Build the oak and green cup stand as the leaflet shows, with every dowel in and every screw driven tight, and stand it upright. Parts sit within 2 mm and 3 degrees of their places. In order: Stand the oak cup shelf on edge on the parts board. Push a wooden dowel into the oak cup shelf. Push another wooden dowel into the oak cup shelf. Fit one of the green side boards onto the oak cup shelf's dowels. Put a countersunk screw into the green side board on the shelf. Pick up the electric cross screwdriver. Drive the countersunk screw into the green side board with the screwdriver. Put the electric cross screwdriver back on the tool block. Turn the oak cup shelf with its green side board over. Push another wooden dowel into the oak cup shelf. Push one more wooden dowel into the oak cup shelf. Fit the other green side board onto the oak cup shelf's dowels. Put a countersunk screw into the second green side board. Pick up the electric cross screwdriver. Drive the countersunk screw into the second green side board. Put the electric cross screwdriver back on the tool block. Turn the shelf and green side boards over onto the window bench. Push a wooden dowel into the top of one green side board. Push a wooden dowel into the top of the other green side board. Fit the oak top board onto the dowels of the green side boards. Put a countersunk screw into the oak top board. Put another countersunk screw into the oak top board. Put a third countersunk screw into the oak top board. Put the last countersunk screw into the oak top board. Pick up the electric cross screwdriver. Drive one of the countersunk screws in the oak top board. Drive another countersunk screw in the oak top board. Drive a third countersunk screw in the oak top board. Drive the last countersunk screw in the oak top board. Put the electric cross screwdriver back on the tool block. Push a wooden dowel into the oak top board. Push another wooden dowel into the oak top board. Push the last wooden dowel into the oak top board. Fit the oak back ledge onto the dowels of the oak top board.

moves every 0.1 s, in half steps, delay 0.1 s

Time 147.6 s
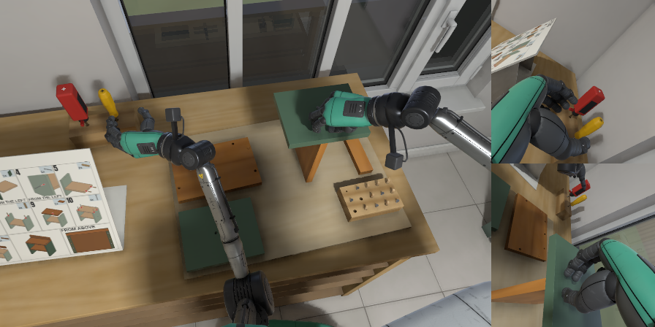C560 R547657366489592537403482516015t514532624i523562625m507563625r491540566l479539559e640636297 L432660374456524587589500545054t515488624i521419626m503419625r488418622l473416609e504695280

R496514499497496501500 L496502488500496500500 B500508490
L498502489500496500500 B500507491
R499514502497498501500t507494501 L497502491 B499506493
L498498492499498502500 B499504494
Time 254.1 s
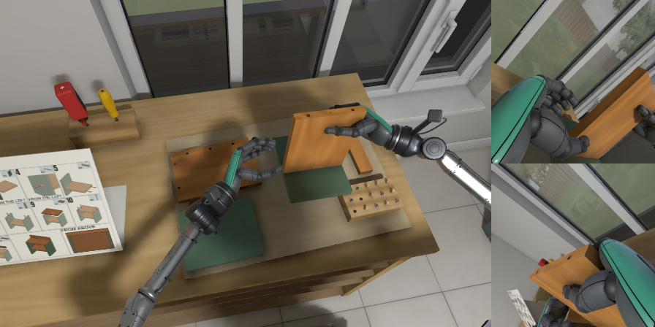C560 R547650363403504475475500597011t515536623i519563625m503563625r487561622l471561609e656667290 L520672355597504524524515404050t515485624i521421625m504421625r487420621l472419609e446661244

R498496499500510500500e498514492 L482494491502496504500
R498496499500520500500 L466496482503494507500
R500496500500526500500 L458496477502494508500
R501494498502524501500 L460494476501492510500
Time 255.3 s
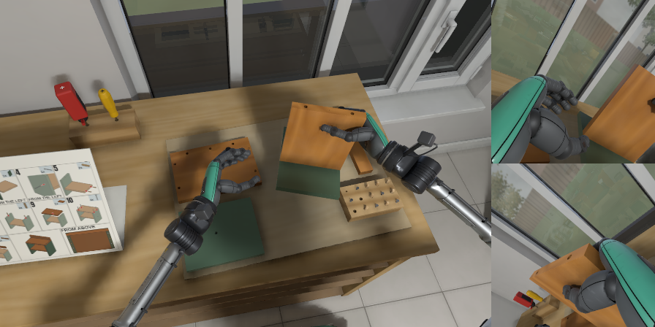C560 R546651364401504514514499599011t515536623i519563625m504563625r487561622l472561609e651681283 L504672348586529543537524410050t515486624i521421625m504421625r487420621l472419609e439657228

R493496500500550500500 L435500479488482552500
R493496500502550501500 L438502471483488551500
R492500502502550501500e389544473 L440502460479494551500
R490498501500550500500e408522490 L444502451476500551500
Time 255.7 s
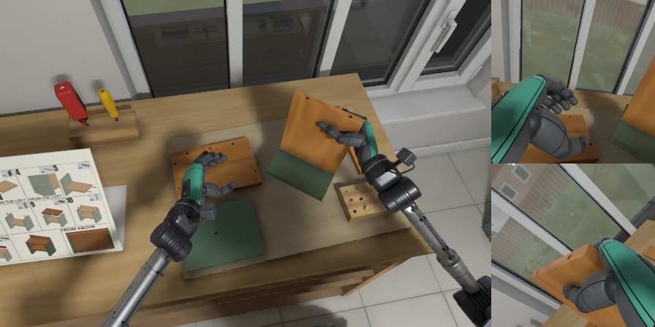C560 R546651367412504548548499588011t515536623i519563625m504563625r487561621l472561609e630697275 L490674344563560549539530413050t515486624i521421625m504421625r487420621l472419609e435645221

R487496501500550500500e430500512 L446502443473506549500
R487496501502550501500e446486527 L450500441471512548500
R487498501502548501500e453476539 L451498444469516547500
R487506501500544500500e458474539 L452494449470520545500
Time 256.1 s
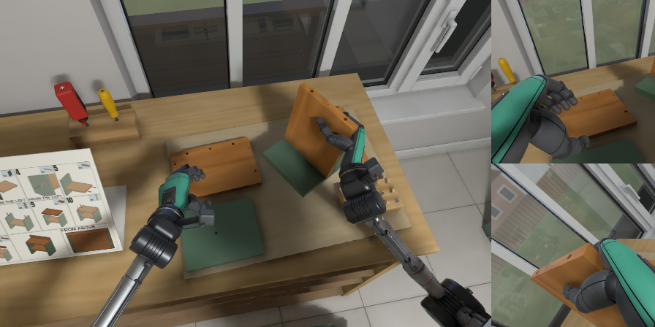C560 R545651369435504576576500565011t515536623i519563625m504563625r487561621l472561609e615699276 L477675333537586534526526407050t515486624i521421625m504421625r487420621l472419609e434637214

R489512502501540498500e461474534 L451490454470524542500
R489522502501534498500e461482520 L450488455466526540500
R492528502500528500500e462490506 L454488458468524539500
R493540500500522500500 L470490473479516525500
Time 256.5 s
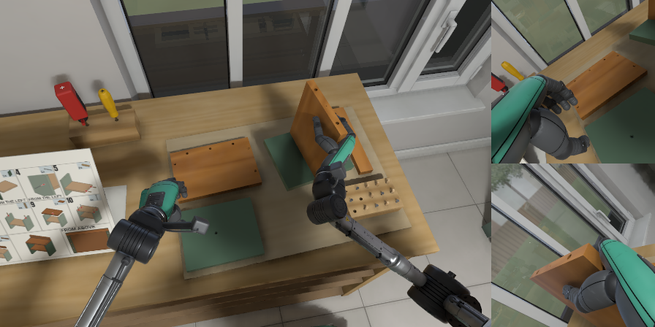C560 R544655370460503592592499540011t515536623i519563625m504563625r487561622l472561609e606694282 L465675322511599510506509401050t515486624i521421625m504421625r487420621l472419609e434635212

R496546499500518500500 L488494490491508511500
R497552498500516500500
R498550499500514500500
R498532499501508498500
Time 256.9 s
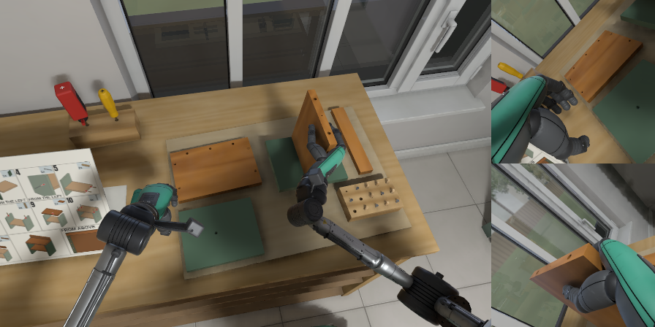C560 R544665371474503596596499526011t515536623i519563625m504563625r487561621l472561609e601694280 L461674318500600499498499400050t515486624i521421625m504421625r487420621l472419609e434634213

R500510500
hold
hold
hold
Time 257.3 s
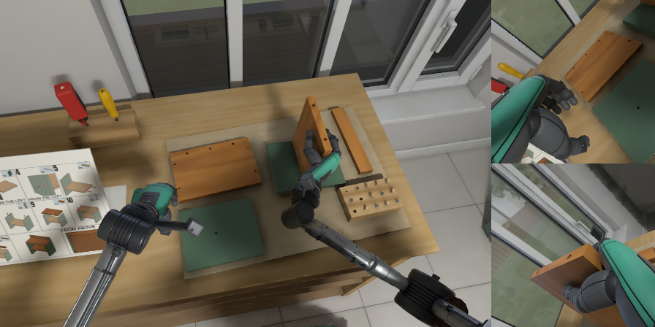C560 R544670371477503597597499523011t515536623i519563625m504563625r487561621l472561609e599694279 L461674319500600499498499400050t515486624i521421625m504421625r487420621l472419609e434634213

hold
L501500496
L502498494
hold
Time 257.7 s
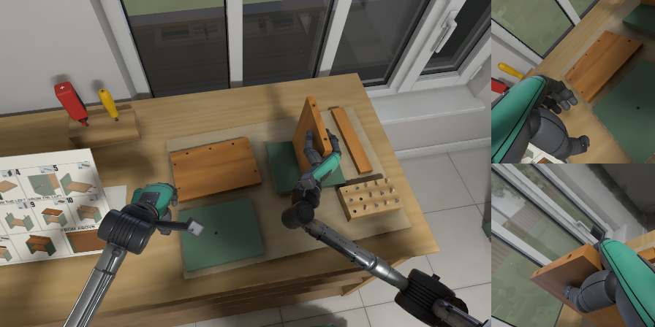C560 R544670371477504597597499523011t515536623i519563625m504563625r487561621l472561609e599694279 L461674318500600499498499400050t515486624i521421625m504421625r487420621l472419609e434634213

L499498497
hold
R499496497
hold
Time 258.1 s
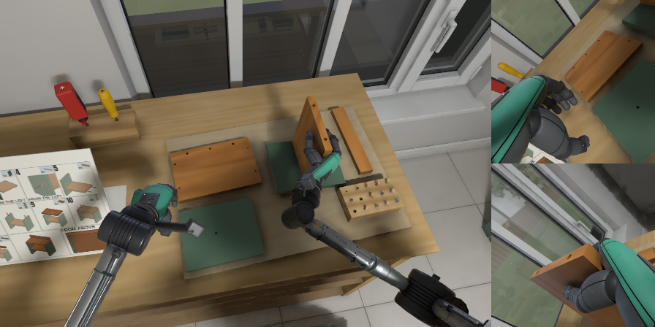C560 R544670371477504597597499523011t515536623i519563625m504563625r487561621l472561609e599694279 L461674318500600500498500400050t515486624i521421625m504421625r487420621l472419609e434634213

hold
Rt504537480i501477490m501491497r500495499l500499500
hold
hold
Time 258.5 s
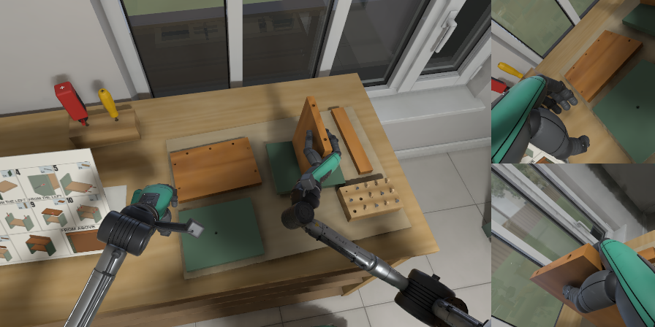C560 R543670371477504597597499523011t515536623i520563625m504563625r487561622l472561609e599695279 L461674318500600500498500400050t515486624i521421625m504421625r487420621l472419609e434634213

Ri498479491r501494498
hold
hold
Ri500477490l501500500
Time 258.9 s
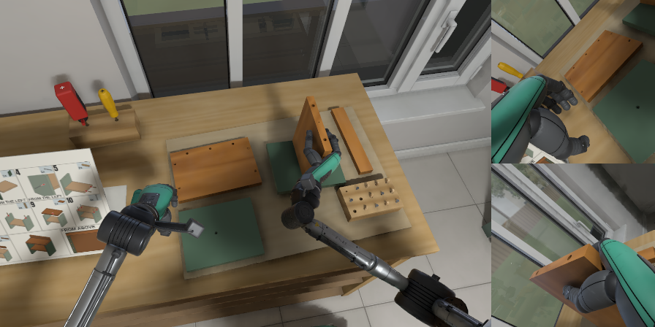C560 R543670371477504597597499523012t514536623i520563625m504563625r487561622l472561609e599695279 L461674318500600499498499400050t515486624i521421625m504421625r487420621l472419609e434634213

hold
hold
hold
hold
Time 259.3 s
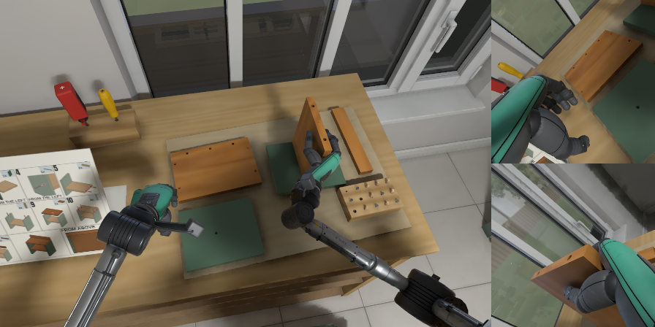C560 R543670371477504597597499523012t513536623i518563625m504563625r487561622l473561609e599695279 L461674318500600500498500400050t515486624i521421625m504421625r487420621l472419609e434634213

hold
hold
hold
hold
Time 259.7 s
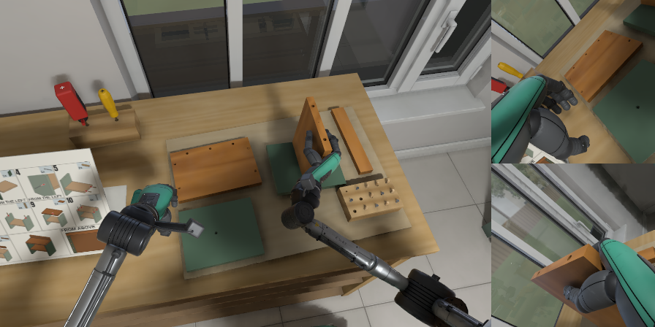C560 R543670371477504597597499523012t513536623i518563625m504563625r487561622l473561609e599695279 L461674318500600500498500400050t515486624i521421625m504421625r487420621l472419609e434634213

hold
Rt507537479l500499500
hold
hold
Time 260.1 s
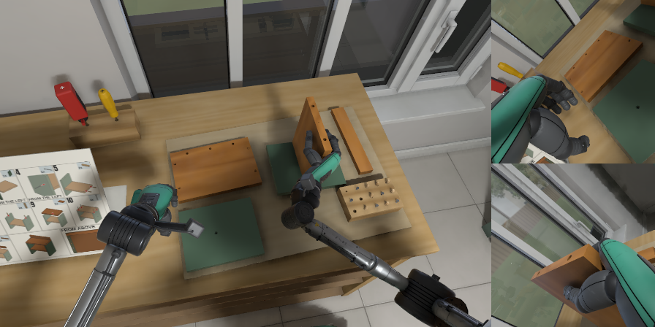C560 R543670371477504597597499523012t513536623i518563625m504563625r487561622l473561609e599695279 L461674318500600500498500400050t515486624i521421625m504421625r487420621l472419609e434634213

hold
hold
hold
hold
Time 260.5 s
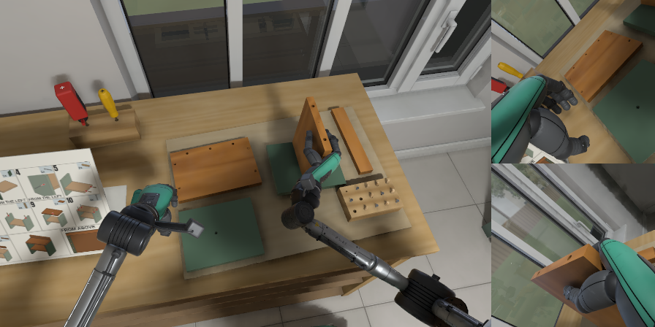C560 R543670371477504597597499523012t513536623i518563625m504563625r487561622l473561609e599695279 L461674318500600500498500400050t515486624i521421625m504421625r487420621l472419609e434634213

Rl499500500
hold
hold
hold
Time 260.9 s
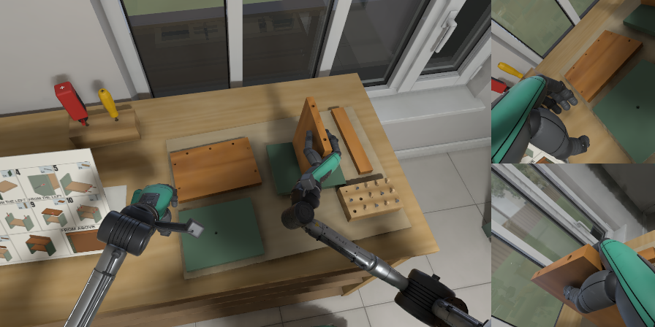C560 R543670371477504597597499523012t513536623i518563625m504563625r487561622l472561609e599695279 L461674318500600500498500400050t515486624i521421625m504421625r487420621l472419609e434634213

hold
hold
hold
hold
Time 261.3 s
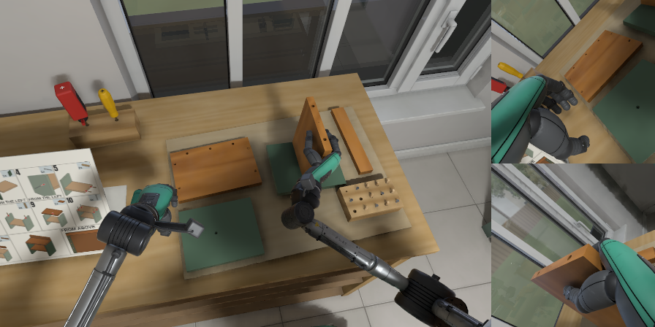C560 R543670371477504597597499523012t513536623i518563625m504563625r487561622l472561609e599695279 L461674318500600500498500400050t515486624i521421625m504421625r487420621l472419609e434634213

hold
Rt508537479
hold
hold
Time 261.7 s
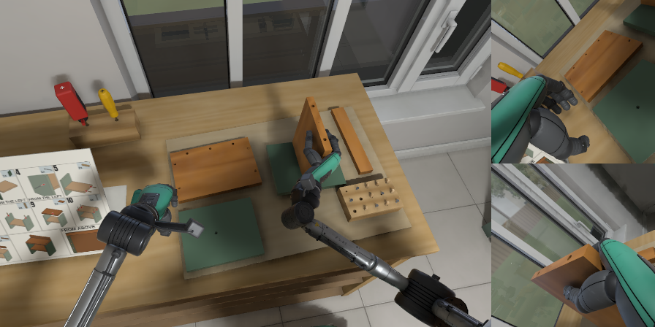C560 R543670371477504597597499523012t514536623i518563625m504563625r487561622l472561609e599695279 L461674318500600500498500400050t515486624i521421625m504421625r487420621l472419609e434634213

hold
hold
hold
hold
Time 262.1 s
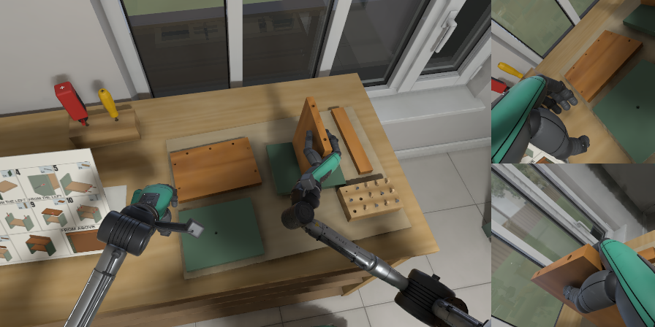C560 R543670371477504597597499523012t514536623i518563625m504563625r487561622l472561609e599695279 L461674318500600500498500400050t515486624i521421625m504421625r487420621l472419609e434634213

hold
hold
hold
hold
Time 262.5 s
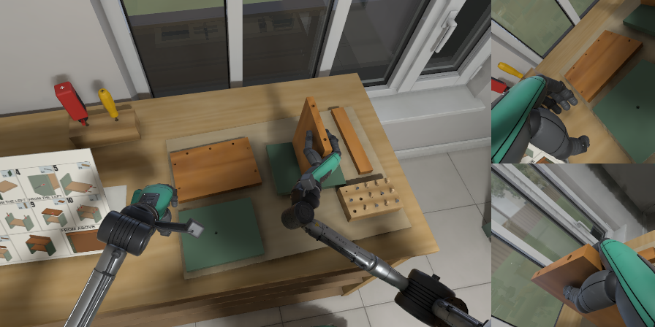C560 R543670371477504597597499523012t514536623i518563625m504563625r487561622l472561609e599695279 L461674318500600500498500400050t515486624i521421625m504421625r487420621l472419609e434634213

hold
hold
R493498503499496497500
R488500507500492493500
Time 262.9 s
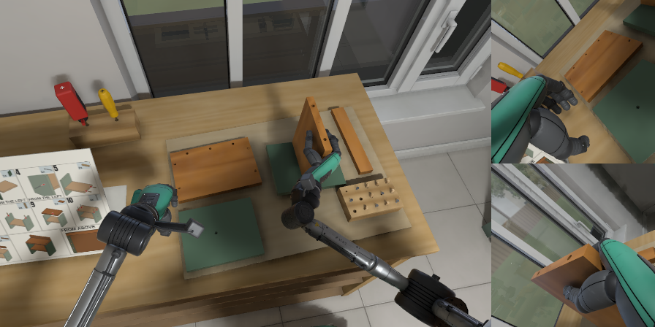C560 R543670371477504597597499523012t514536623i518563625m504563625r487561622l472561609e599695279 L461674318500600500498500400050t515486624i521421625m504421625r487420621l472419609e434634213

R491502506
R496504502501496498500
R498506499
R501508498t506529486i502481492m500494497r500497499l501500500
